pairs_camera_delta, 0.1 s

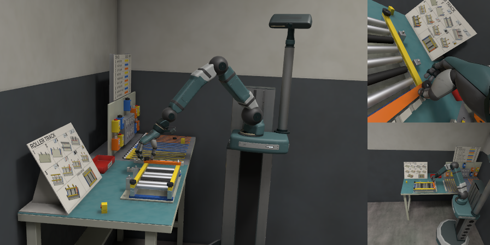R -181 172 1876, -5 98 20, -93 3 -37, 32, tips 18 24 124, 24 71 125, 6 71 125. Base. Camera 628, 4 -98 -19

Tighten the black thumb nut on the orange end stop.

position x=-1 y=-1 z=+3 rotation rx=+2.8 ry=-4.1 rz=+0.7 grip=+1 thumb thumb_x=-2 thumb_y=-1 thumb_z=+0 index index_x=-1 index_y=+0 index_z=+0 middle middle_x=+0 middle_y=+0 middle_z=+0 | base forward=+0 left=+0 turn_left=+0.0
